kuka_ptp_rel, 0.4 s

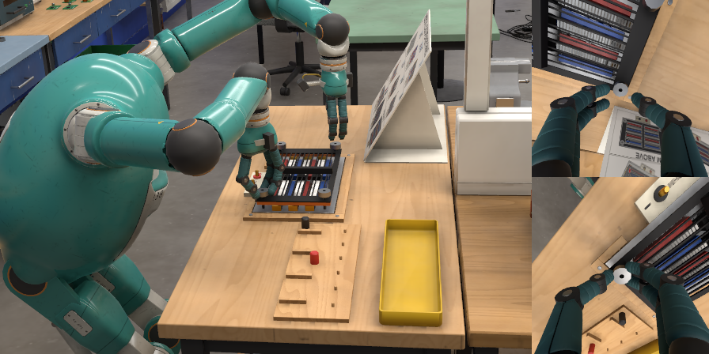R joints 112 77 -63 131 -76 92 -145, 389 -168 53, 2 2 -100, 69 72 3, 15, tips 0 -16 145, 12 15 146, -12 16 147. L joints 139 54 -97 89 -65 84 161, 538 92 85, -1 1 -100, -19 98 1, 29, tips 0 24 146, 12 -22 147, -12 -23 146. Torso joints 365. Base. Camera 576 -1830 779, -10 92 -39, 100 8 -6

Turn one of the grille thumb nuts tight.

R: GRIP(0.3)
L: PTP_REL {A1 -2.04, A2 -0.39, A3 -0.70, A4 1.15, A5 -1.69, A6 -2.46, A7 0.84}
